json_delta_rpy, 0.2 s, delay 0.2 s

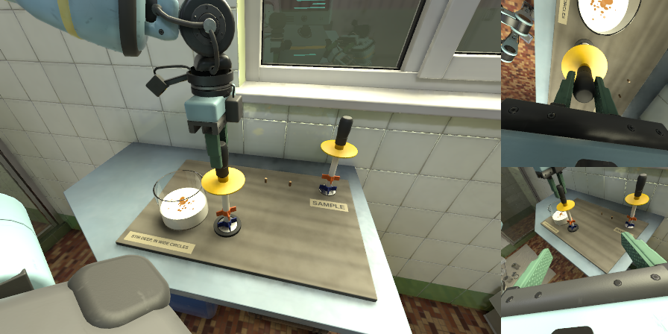R 434 -57 288, 22 89 -39, 98 -21 5, 110. L 434 327 217, 1 0 -100, 87 50 1, 30. Base. Camera 214 58 432, 62 54 -58, 66 -75 0

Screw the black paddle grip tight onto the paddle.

{"left": {"position": {"x": -0.1, "y": -0.1, "z": -2.3}, "rotation": {"roll": 0.0, "pitch": 0.0, "yaw": -3.7}, "grip": 0.21}}
